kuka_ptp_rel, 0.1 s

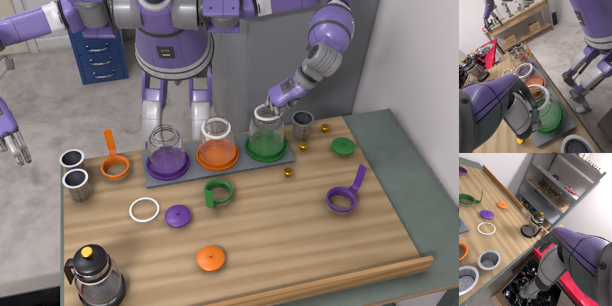R joints 101 69 -52 100 92 -75 -6, 531 -300 252, 0 1 -100, 82 57 1, 85, tips 16 -3 124, 24 97 126, 6 97 125, -10 40 66. L joints 79 106 -56 118 129 -74 -64, 294 361 171, -18 6 -98, -24 96 11, 0, tips 17 -36 106, 19 -52 108, 7 -44 64, -10 -42 57. Torso joints 400. Base. Camera 1328 247 1125, -67 -2 -74, -3 100 0

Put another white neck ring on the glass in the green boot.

R: GRIP(85.3)
L: PTP_REL {A1 -0.44, A2 -1.40, A3 0.79, A4 -1.03, A5 -0.17, A6 -1.92, A7 1.39}
